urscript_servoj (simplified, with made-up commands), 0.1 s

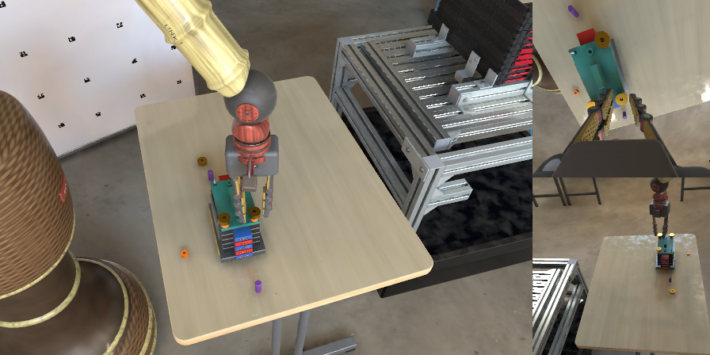R joints 17 27 36 82 0 35 -96, 602 -174 842, 1 0 -100, 98 -19 1, 33. Torso joints 238. Camera 512 -713 1538, 14 66 -74, 98 -20 1
servoj([0.2974, 0.4641, 0.6237, 1.4369, 0.0020, 0.6039, -1.6828])
rq_move(191)
set_torso([0.238])

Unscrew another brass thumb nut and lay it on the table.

servoj([0.2958, 0.4662, 0.6231, 1.4356, -0.0041, 0.6055, -1.1963])
